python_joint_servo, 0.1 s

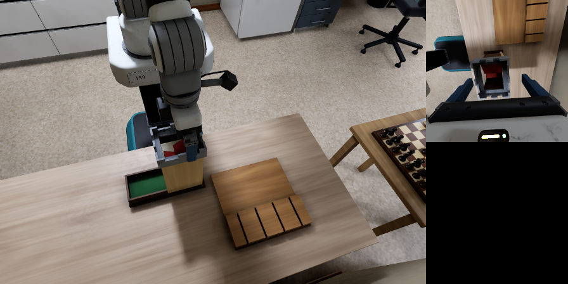R joints -5 17 116 0 47 93, 509 42 257, 0 0 -100, 100 5 0, 110. Torso joints 515. Base. Camera 818 1 709, -51 18 -84, 26 97 5
arm.servo_j([-0.094, 0.303, 2.017, 0.000, 0.821, 1.619])
arm.gripper.move(0.110)
torso.move(0.515)
base.move(0.000, 0.000, 0.000)

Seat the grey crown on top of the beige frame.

arm.servo_j([-0.166, 0.387, 1.883, 0.001, 0.875, 1.690])
